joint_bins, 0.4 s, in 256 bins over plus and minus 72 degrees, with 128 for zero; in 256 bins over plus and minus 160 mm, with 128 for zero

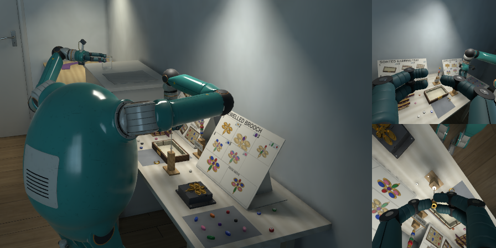R joints 89 43 -64 107 -89 97 150, 402 -56 198, 1 0 -100, -38 93 0, 3, tips 0 -12 130, 12 7 130, -12 10 130. L joints 35 61 30 80 -57 88 -131, 471 410 436, 47 -88 -8, -88 -47 11, 21, tips 0 20 129, 12 -18 130, -12 -18 130. Torso joints 484. Base. Camera -928 -1116 846, 76 56 -34, 60 -80 2

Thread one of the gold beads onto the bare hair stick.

126 128 127 128 126 127 128 1 128 128 128 128 128 128 128 128 128 128 128 128 128 128 128 128 42 128 128 128 128 128 128 128 128 128 128 128 128 128
